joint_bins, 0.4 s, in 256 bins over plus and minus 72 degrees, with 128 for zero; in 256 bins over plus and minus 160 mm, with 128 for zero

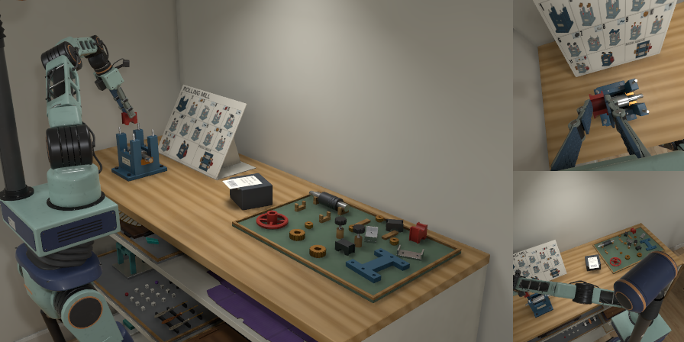R joints -71 59 -32 44 6 67 54, 489 573 229, 42 -1 -91, 0 -100 1, 29. Torso joints 422. Base. Camera -519 -1437 830, 59 72 -36, 77 -63 -1

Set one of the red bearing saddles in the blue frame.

128 129 128 129 128 126 129 33 128 128 128 128
